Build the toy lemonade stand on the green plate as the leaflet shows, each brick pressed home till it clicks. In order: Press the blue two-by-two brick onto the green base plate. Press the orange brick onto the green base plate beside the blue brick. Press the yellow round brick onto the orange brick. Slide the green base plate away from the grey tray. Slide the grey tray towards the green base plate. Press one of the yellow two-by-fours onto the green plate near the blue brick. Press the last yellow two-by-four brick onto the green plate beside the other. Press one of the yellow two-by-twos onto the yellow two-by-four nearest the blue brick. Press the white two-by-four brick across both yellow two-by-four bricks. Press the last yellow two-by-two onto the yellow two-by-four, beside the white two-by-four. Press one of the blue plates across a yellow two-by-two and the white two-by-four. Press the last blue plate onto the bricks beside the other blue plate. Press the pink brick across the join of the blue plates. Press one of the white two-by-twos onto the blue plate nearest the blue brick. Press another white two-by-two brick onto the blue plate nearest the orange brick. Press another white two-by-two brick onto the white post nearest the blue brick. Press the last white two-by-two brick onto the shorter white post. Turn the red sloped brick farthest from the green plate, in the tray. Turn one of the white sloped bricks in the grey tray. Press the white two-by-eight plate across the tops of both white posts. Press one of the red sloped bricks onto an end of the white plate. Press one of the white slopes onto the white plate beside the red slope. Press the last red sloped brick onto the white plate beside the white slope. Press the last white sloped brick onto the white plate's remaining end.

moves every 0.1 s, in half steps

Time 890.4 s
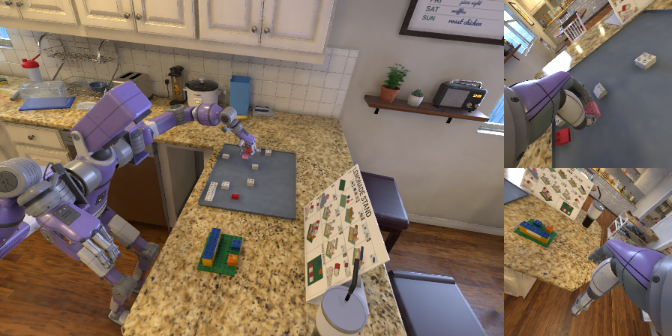C536 R417638350500600500596500472096t515488623i521606624m504606625r487607622e349642327 L507684536500600500402500518025t515473624i524433626m507433625r490459557e415651568

Re499500501 L485466418500498500500e518488490
L481482400
L481490394r500499499
L481496394
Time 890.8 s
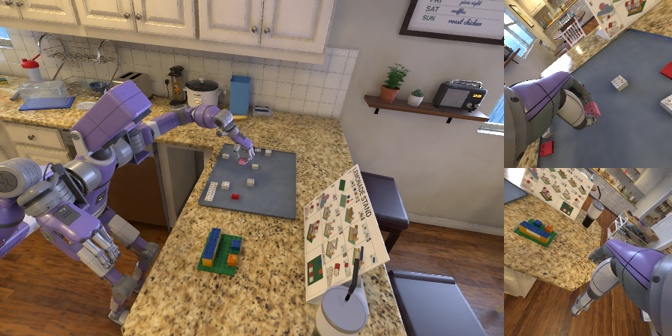C536 R417638350500600500596500472096t515488623i521606624m504606625r487607622e349642327 L503680514500600500401500517025t515473624i524433626m507433625r490457556e420649565

L481496394
Re501500501 L480496393e548486466
L480496393500498500500
L481494394
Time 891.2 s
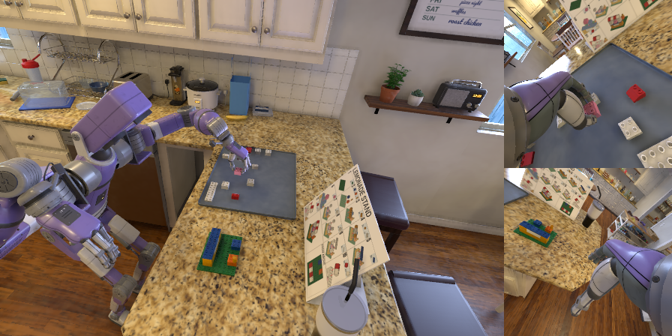C536 R417638350500600500596500472096t515488623i521606624m504606625r487607622e349642327 L498679490501600500401500516025t515473624i524433626m507433625r490457556e431647557

L481498394
L481496394
L481496394e553484435
L481496391499500499500e552476425
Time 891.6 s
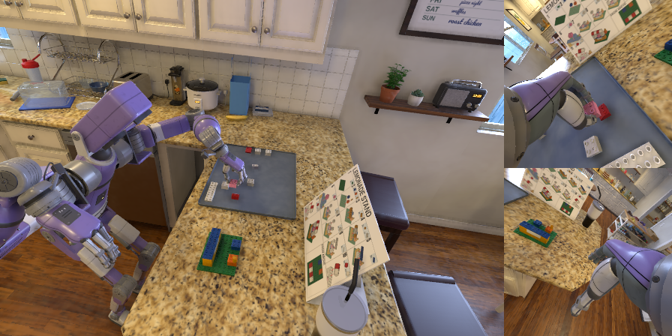C536 R417638350500600500596500472096t515488623i521606624m504606625r487607622e349642327 L494678467501600500401501516025t515473624i524433626m507433625r490457556e443644544

L483496395
L480496395
L480496393500498500500
L481496394
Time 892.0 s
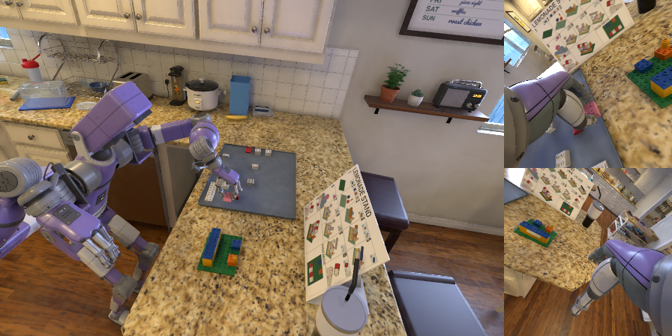C536 R417638350500600500596500472096t515488623i521606624m504606625r487607622e349642327 L490677444501600500401501514025t515473624i524433626m507433625r490457556e453641524

L481496394e526486402
L481496394499500499500e518480400
L481498394
L480500395
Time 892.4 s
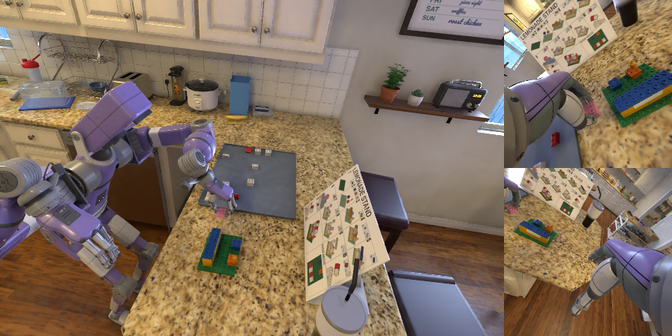C536 R417638350500600500596500472096t515488623i521606624m504606625r487607622e349642327 L485676420501600500401501514025t515473624i524433626m507433625r490457556e458637502

L481500400499498499500
L484500411e491490412
L484500419
L488500438
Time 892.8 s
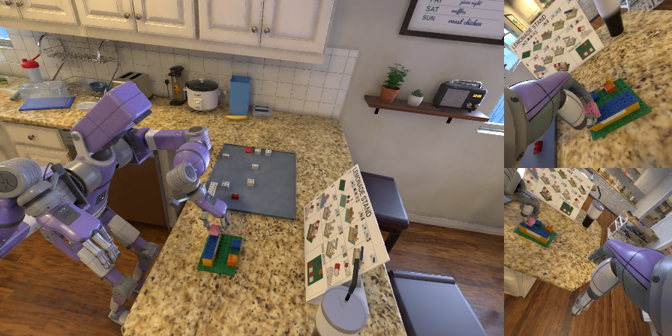C536 R417638349500600500596500472096t515488623i521606624m504606625r487607622e349642327 L482677401501600500401501513025t515473624i524433626m507433625r490457556e456636482

L491502452
L494504469
L497502486
hold
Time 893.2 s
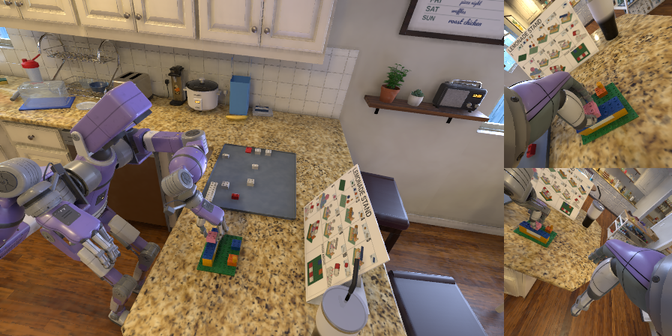C536 R417638350500600500596500472096t515488623i521606624m504606625r487607622e349642327 L481677395501600499401502513025t515473624i524433626m507433625r490457556e454637475

hold
hold
L501508499499498501500
L501514499496498501500
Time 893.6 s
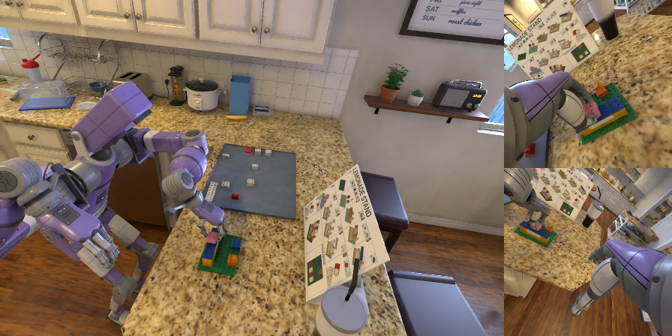C536 R417638350500600500596500472096t515488623i521606624m504606625r487607622e349642327 L481678395501600498401501513025t515473624i524433626m507433625r490457556e455637475

L500514500
L500510500
L500506500
L500506500
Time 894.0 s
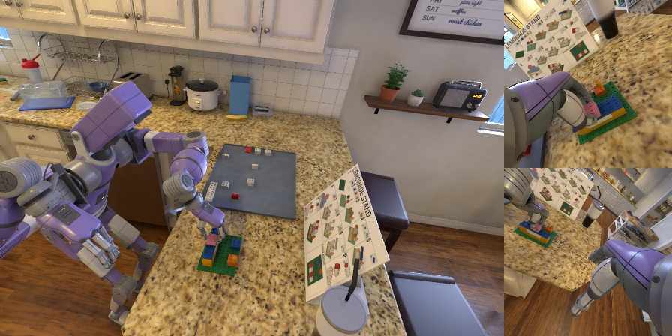C536 R417638350500600500596500472096t515488623i521606624m504606625r487607622e349642327 L481680395501600497401501512025t515473624i524433626m507433625r490457556e455639475

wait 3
L499500499
L499502499
hold
L500504500
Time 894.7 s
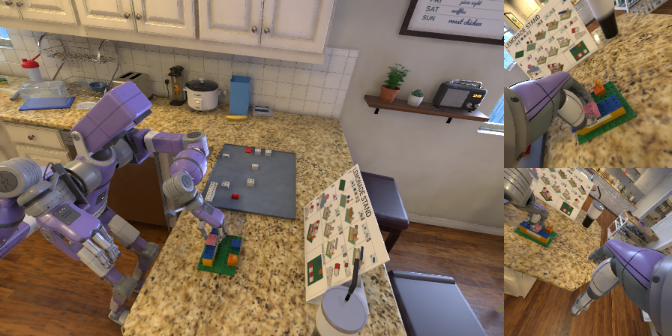C536 R417638350500600500596500472096t515488623i521606624m504606625r487607622e349642327 L481680395501600497401501512025t515473624i524433626m507433625r490457556e455639475

hold
hold
L501506499
L500510500
L500514500
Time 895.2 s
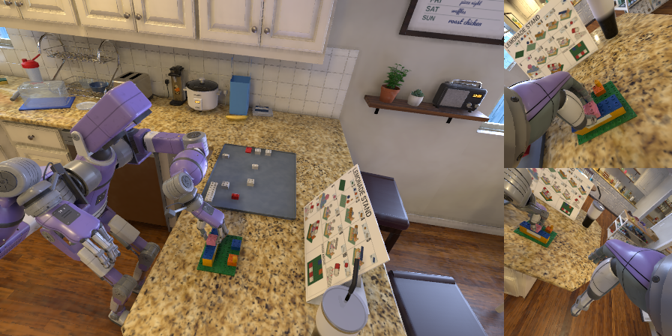C536 R417638350500600500596500472096t515488623i521606624m504606625r487607622e349642327 L481681395501600497401502512025t515473624i524433626m507433625r490457556e455639475

L500518500
L500522500
L500522500
L500524500
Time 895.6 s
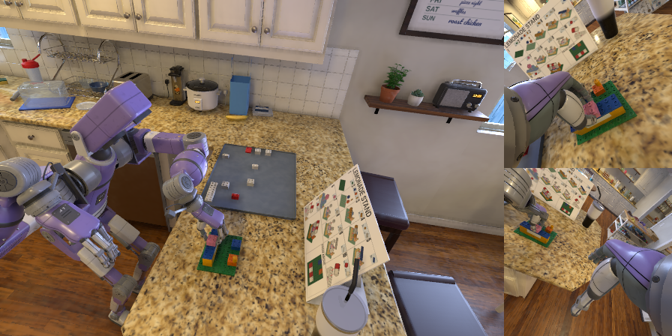C536 R417638350500600500596500472096t515488623i521606624m504606625r487607622e349642327 L481681395502600497401502512025t515473624i524433626m507433625r490457556e455640476

hold
L500524500
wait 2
L500514500t502480494i499511497m499510497
L500506500t500501500i500501500m500501500
L500504500i500499500m500499500
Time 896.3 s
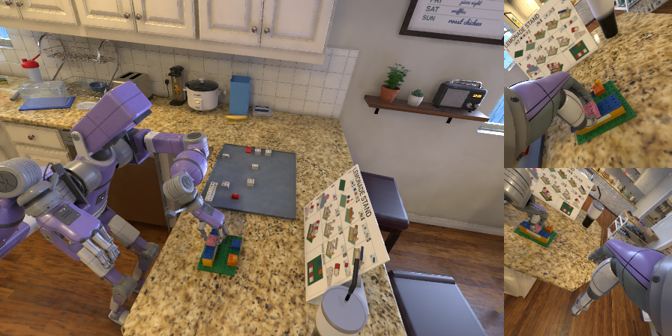C536 R417638350500600500596500472096t515488623i521606624m504606625r487607622e349642327 L481681395501600497401501512028t515475624i524433626m506432625r490457556e455640475

L500502500t500501500i500498500m500498500
L499498499t500501500i500498500m500498500
L499492499t500502500i500498500m500498500
L500482500t500507500i500493500m500493500r500501504
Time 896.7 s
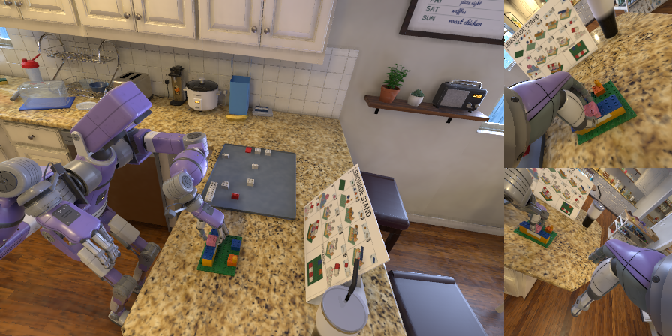C536 R417638350500600500596500472096t515488623i521606624m504606625r487607622e349642327 L481681395501600497401501513031t515476624i524430626m506430625r490457556e455640475

L500472503t500505500i500495500m500494500r500503506e496476501
L500462508m500497500r500503507
L502458521m500501500r500501506
L500468548r500500504
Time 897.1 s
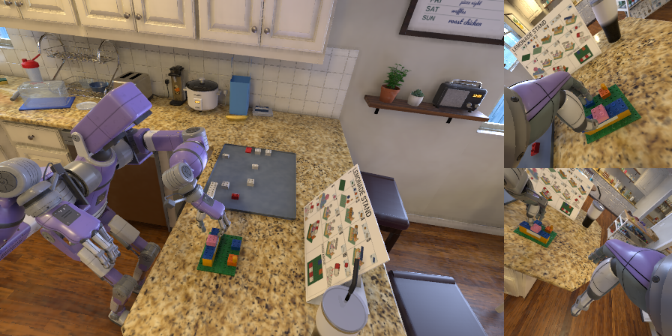C536 R417638349500600500596500473096t515488623i521606624m504606625r487607622e349643327 L481672399501600497401502513041t515481624i524425626m506425625r490460564e455635477

L502486575501500501500i500501499
L502496592t500499500r500500501
L500506602503500503500r500500501e509504599
L500512605e502506603
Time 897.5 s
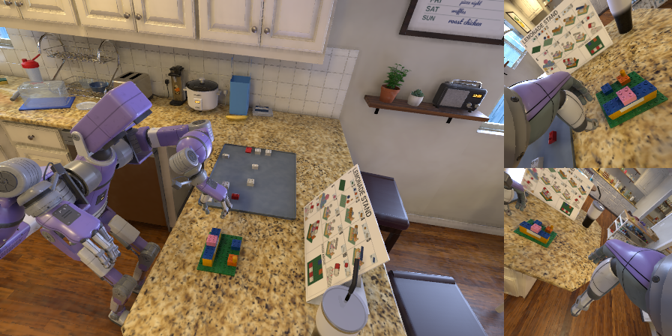C536 R417638350500600500596500473096t515488623i521606624m504606625r487607622e349642327 L481672416501600498401501513040t515481624i524426625m506426625r490460565e457635496

L502512603
L500514605
L500510605
L500510602503500503500e474514598
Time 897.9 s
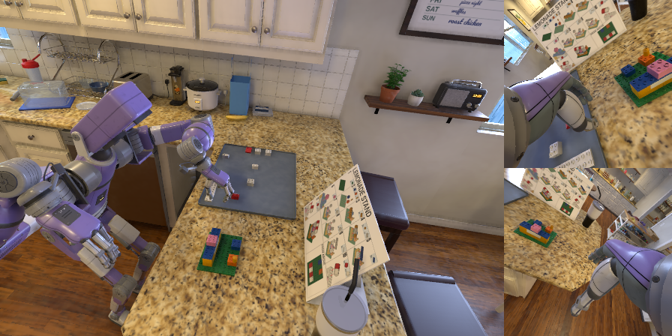C536 R417638350500600500596500473096t515488623i521606624m504606625r487607622e349642327 L481674439500600498401501513039t515481624i524426625m506426625r490460566e455639518

L500512602e465510595
L502510603e458516594
L502510603e450516594
L500510599503502500500
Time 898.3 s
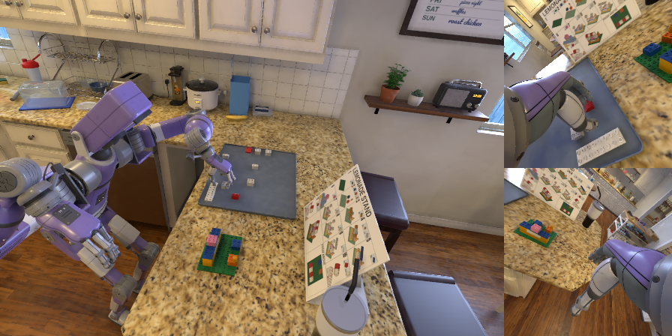C536 R417638350500600500596500472096t515488623i521606624m504606625r487607622e349642327 L481677465500600499401500513039t515481624i524426625m506426625r490460566e446642540

L500510593
L500508579501500501500
L500508571
L502506555501500501500
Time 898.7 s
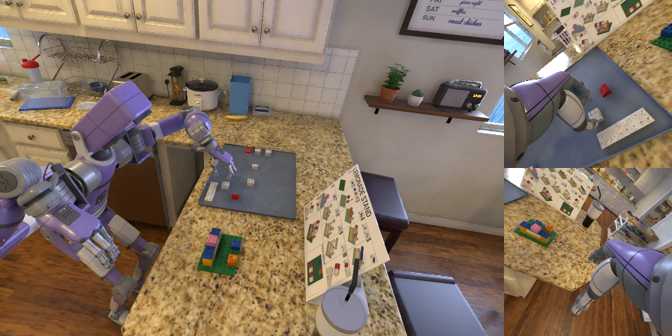C536 R417638350500600500596500472096t515488623i521606624m504606625r487607622e349642327 L481679482499600500401499513039t515481624i524426625m506426625r490460566e434646554

L502504541
L500502523
hold
hold
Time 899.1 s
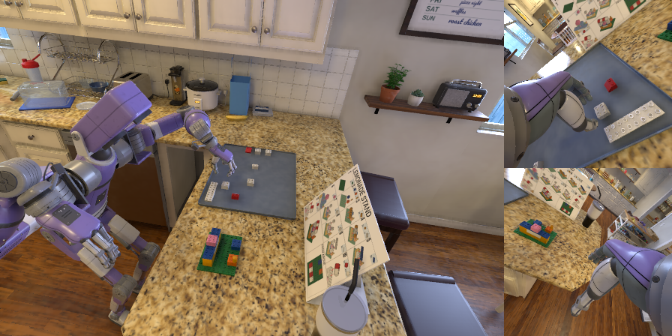C536 R417638350500600500596500472096t515488623i521606624m504606625r487607622e349642327 L481679486499600501401499514039t515481624i524426625m506426625r490460566e430647558

hold
L511516491
L520532486
L518546487
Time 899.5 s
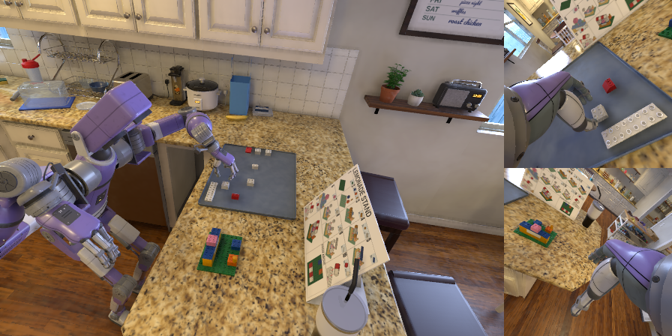C536 R417638350500600500596500472096t515488623i521606624m504606625r487607622e349642327 L484684484499600501401499513039t515481624i524426625m506426625r490460566e431648557

L511552491499500499500
L503546497
L500534500e496504504
L500518500
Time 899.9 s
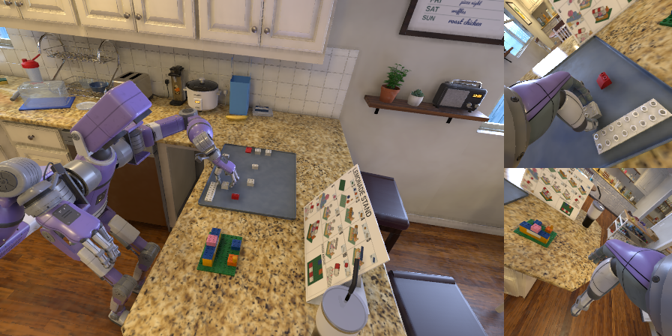C536 R417638350500600500596500472096t515488623i521606624m504606625r487607622e349642327 L485692483499600500401499514039t515481624i524426625m506426625r490460566e432650557

hold
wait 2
Lt500496500i500504500m500505500
hold
Lt500496500m500505500
